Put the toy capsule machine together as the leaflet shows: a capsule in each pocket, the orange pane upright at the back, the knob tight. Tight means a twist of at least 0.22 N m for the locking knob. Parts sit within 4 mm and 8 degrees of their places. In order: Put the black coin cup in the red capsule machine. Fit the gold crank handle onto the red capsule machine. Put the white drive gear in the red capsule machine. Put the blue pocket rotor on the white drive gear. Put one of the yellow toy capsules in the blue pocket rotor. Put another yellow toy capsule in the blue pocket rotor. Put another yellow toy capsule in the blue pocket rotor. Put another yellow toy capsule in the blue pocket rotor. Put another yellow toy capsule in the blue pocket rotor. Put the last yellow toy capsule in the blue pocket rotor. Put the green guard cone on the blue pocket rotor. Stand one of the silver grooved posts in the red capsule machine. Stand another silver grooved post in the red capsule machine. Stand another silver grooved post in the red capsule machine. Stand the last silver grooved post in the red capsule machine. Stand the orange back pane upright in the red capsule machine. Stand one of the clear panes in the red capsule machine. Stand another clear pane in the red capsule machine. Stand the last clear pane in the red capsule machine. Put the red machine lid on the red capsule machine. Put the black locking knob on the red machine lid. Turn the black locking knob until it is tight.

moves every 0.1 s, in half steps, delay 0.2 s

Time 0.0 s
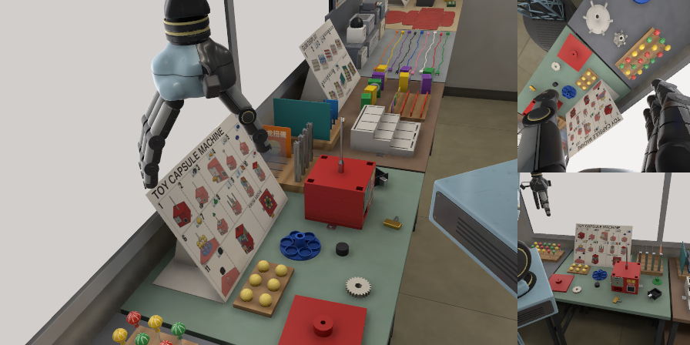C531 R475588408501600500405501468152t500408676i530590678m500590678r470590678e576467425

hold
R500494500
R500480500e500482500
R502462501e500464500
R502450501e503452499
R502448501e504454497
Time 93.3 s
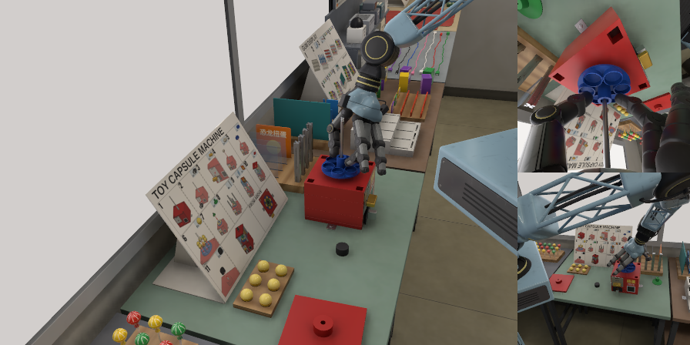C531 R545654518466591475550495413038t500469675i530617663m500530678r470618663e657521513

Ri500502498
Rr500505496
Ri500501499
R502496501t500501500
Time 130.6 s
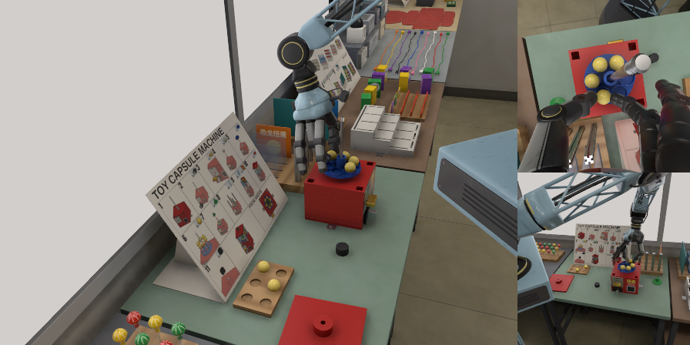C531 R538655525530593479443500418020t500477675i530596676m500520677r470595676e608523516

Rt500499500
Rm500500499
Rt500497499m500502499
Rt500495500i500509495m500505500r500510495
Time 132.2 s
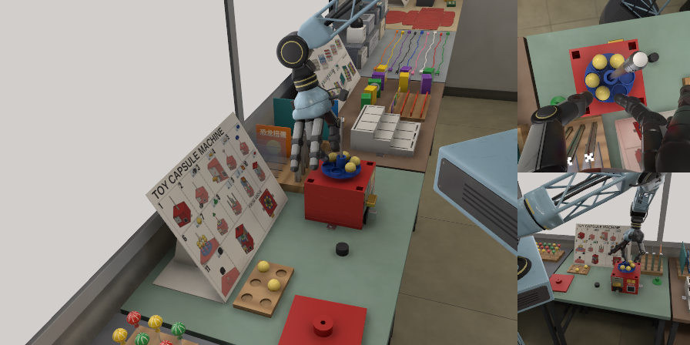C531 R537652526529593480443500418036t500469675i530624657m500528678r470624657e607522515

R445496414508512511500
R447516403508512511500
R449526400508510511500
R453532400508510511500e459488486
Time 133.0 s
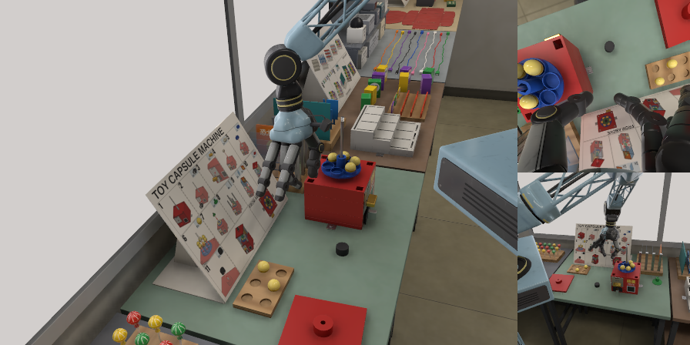C531 R517655492515598487432501427036t500469675i530625657m500528678r470624657e596513509

R457542400508510509500
R459542401507508508500
R458544399507508508500
R459546401507508508500e407506452
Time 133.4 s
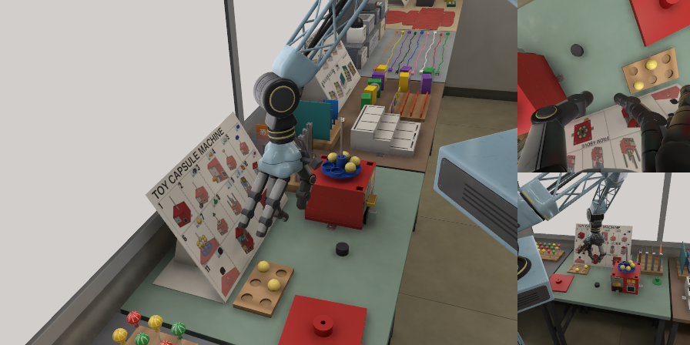C531 R508664472509599492427501432036t500469675i530625657m500528678r470624657e581513504

R459544401508508509500e406510447
R461542407507508508500
R469536421506506506500
R478526442504506505500
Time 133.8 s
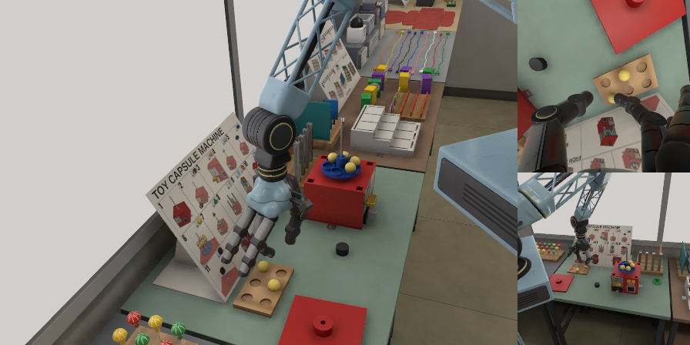C531 R500674452503600497422501437036t500469675i530625657m500528678r470624657e561514494

R488514468
hold
hold
hold
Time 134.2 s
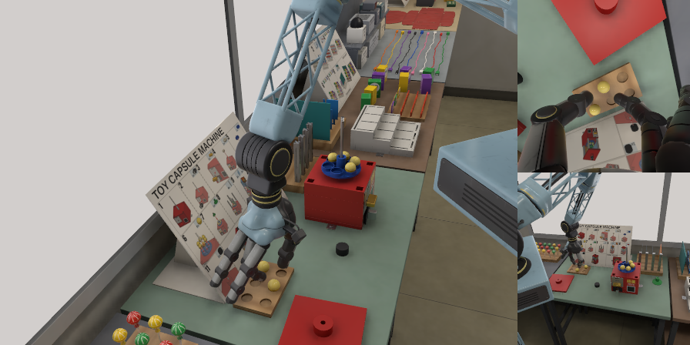C531 R496679442500600500420500440036t500469675i530625657m500528678r470624657e549516484

hold
R501522498502500501500
R504542497
R502550497
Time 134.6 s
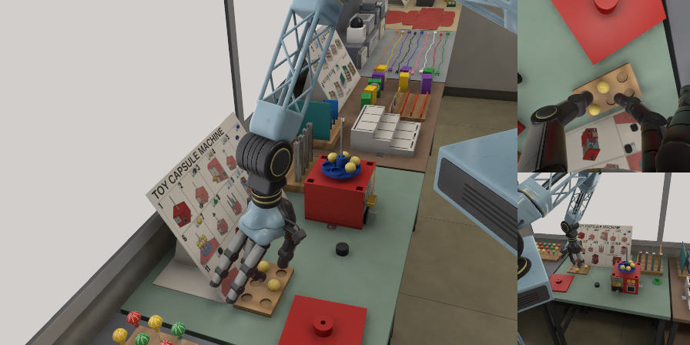C531 R496679442500600500420500440036t500469675i530625657m500528678r470624657e549516485

R500540500e485534503
R502524501
R502508501
hold
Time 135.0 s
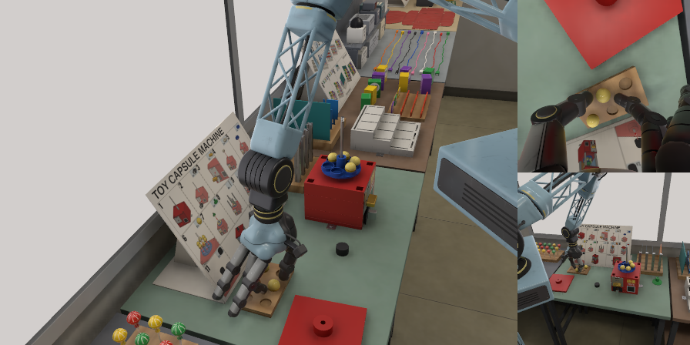C531 R496688442500600500420500440036t500469675i530625657m500528678r470624657e544522484

Rt500501501m500498500
Rt500504501m500495500
Rt500507501
Rt500510500m500494500
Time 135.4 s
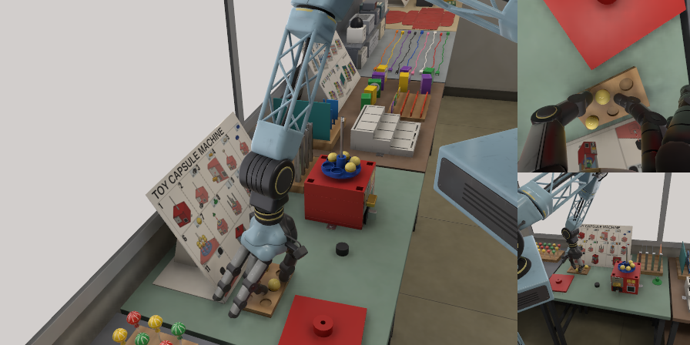C531 R496688442500600500420500440035t500470676i530625657m500528678r470624657e544523484

Rt500506500m500495500
Rt500506500m500499500
Rt500509496i500497503m500485494r500498502
Rt500518492i500493506m500471487r500494505
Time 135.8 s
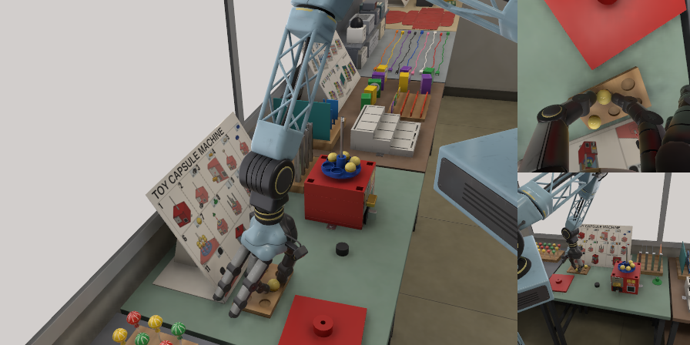C531 R496688442500600501420500440024t500476676i530625657m500523679r470624657e544523484

Rt500523489i500493506m500463481r500493506
Rt500523490i500492506r500492506
Rt500524489i500492506m500462480r500492506
Ri500492506r500492506
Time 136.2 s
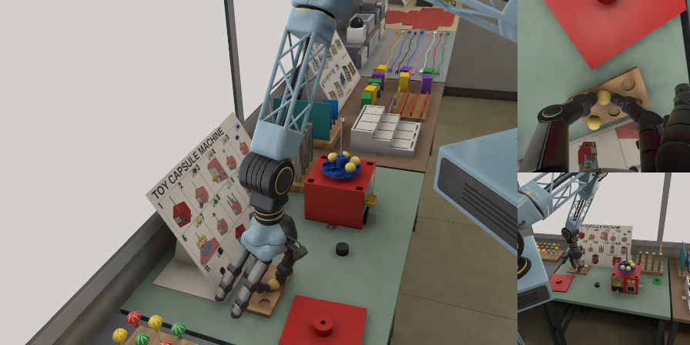C531 R496688442500600501420500440020t500478675i530619662m500521678r470619662e544523484

Ri500492505r500492505
Ri500492505r500492505
Ri500492505r500492505
Ri500492505r500492505
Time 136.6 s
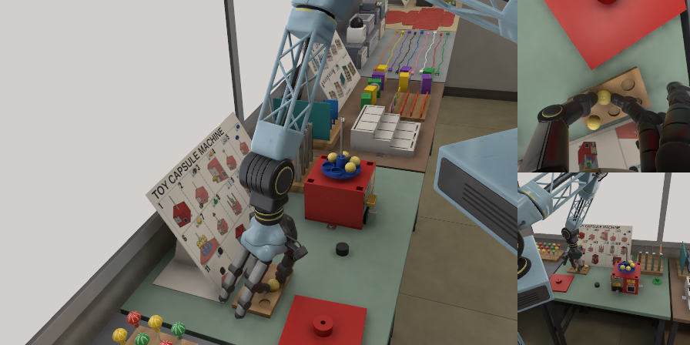C531 R496688442500600500420500440020t500478675i530609669m500521677r470609669e544523484

Ri500492505r500492504
hold
hold
Ri500499500r500496501
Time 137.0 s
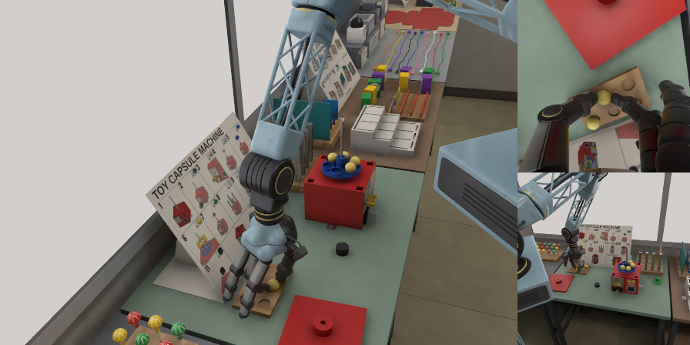C531 R496688442500600500420500440020t500478675i530600674m500521677r470600674e544523484

hold
hold
Ri500498500r500499501
R502496501
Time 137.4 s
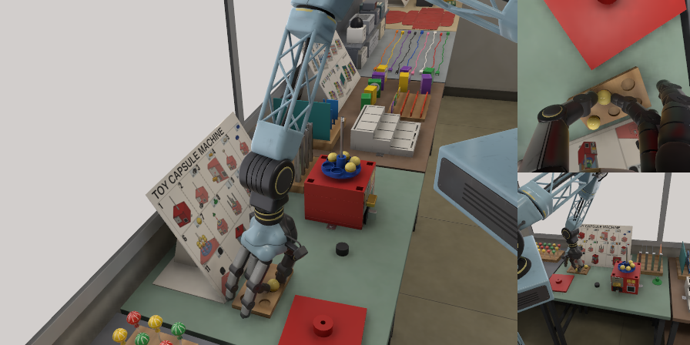C531 R496688442500600500420500440020t500478675i530598675m500521677r470595676e544523484

R503478506500504500500i500497501
R509458517502510501500
R520448539503522502500
R533450555503532502500
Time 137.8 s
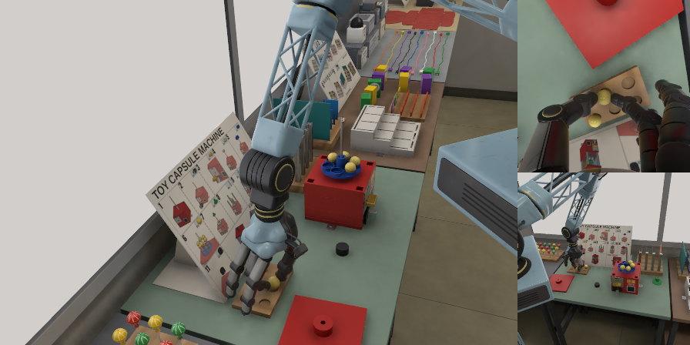C531 R496686443500600501419500441020t500478675i530595676m500521677r470595676e545522484

R539456570505538503500e554448514
R541460574506540501500
R540460575506540501500
R540460575506538501500
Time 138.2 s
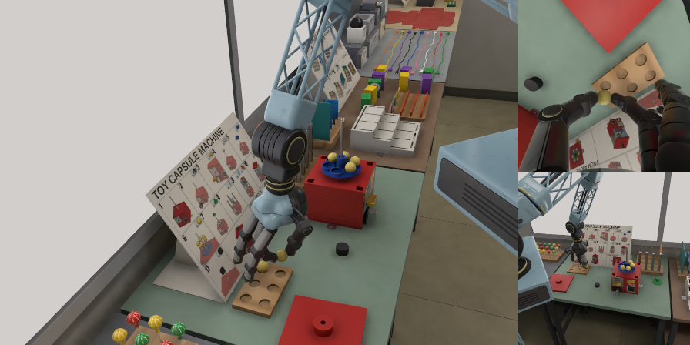C531 R503676454498600504408500461020t500478675i530595676m500521677r470594677e554510486

R542462576506538501500
R542464576507538499500
R542464576507538499500e549464507
R540464575505538498500
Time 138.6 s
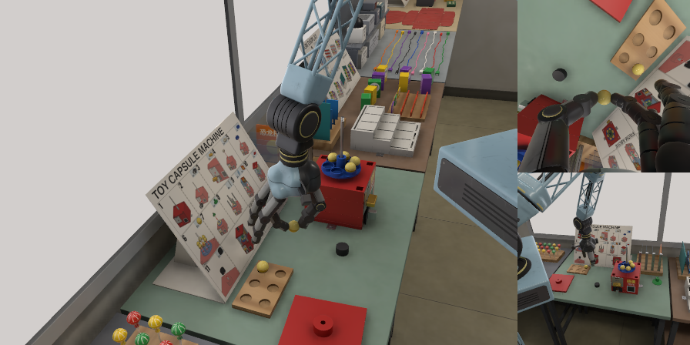C531 R511668470499600509401500488020t500478675i530595676m500521677r470594677e564501487

R541464578505538498500
R541464578505538498500
R540464575508538498500
R540466575508538498500
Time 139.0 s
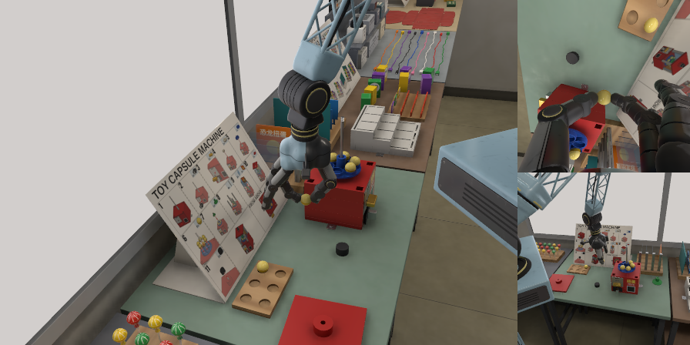C531 R519661486502599513401500515020t500478675i530595676m500521677r470594677e574494488

R540468575506538497500e537482503
R540470575506540497500e539488508
R538472574506538497500e531490506
R534478570505536496500
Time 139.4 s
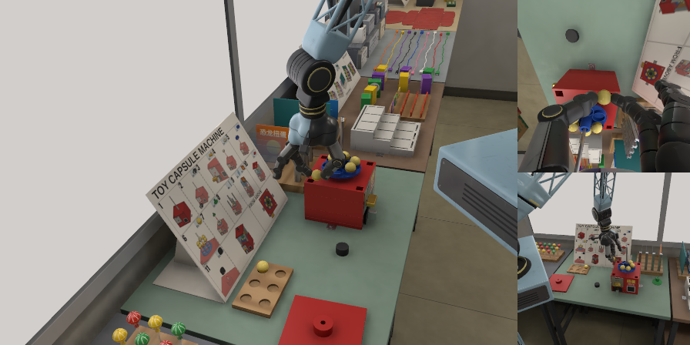C531 R528654501508598516409500541020t500478675i530595676m500521677r470594677e582488488

R529494555505532496500
R520512539504524497500
R510526519503512499500
R502530505t500518493m500470487
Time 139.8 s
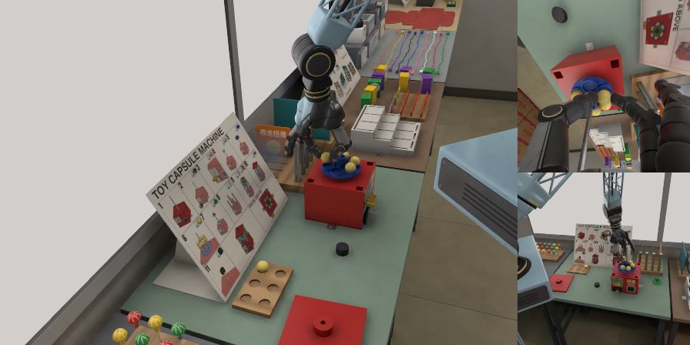C531 R534651514514598517422500563020t500478675i530595676m500521677r470594677e587487490

R500522500t500506498m500489497
R500508500501500498500t500499500m500500501
R502500501m500501500
R501500498500500500500t500499500
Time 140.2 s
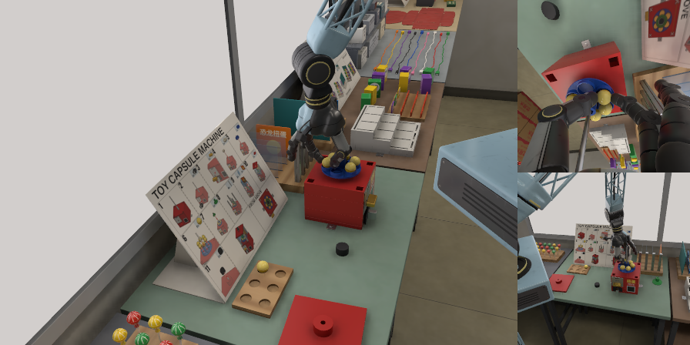C531 R535656516515597517424500565021t500478675i530595676m500522678r470594677e585491492

Rm500500499
Rt500497500m500502499
Rt500494500i500510495m500505499r500510495
Rt500493500i500517491r500519490
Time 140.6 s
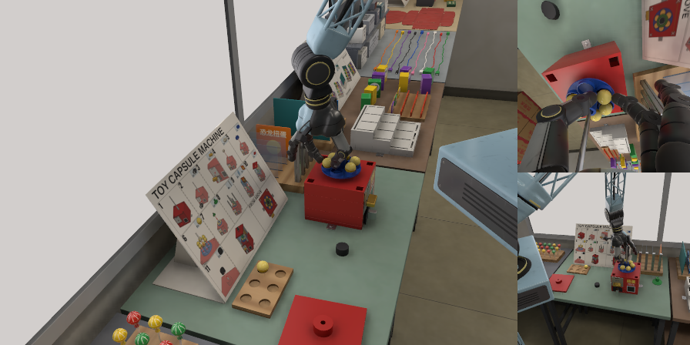C531 R535656516515597517424500565025t500476676i530595676m500524678r470594677e584491492

Rt500495500i500517491m500503500r500520489
Rt500498500i500516489r500516489
Ri500514489m500500501
Ri500512491r500505496
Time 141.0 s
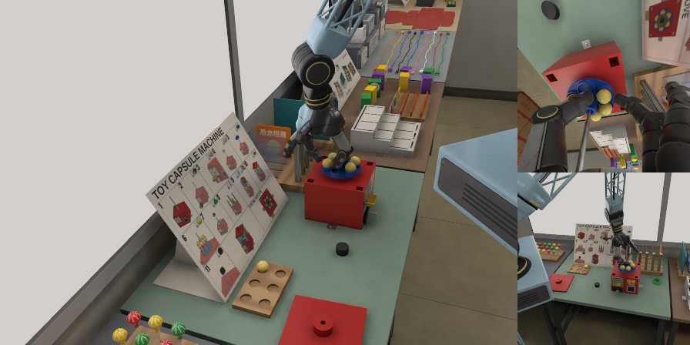C531 R535656516515597517424500565035t500470676i530611668m500528677r470613667e584491491

Rr500506495
hold
R500496500i500501499r500505496
R495478493500504500500r500505496
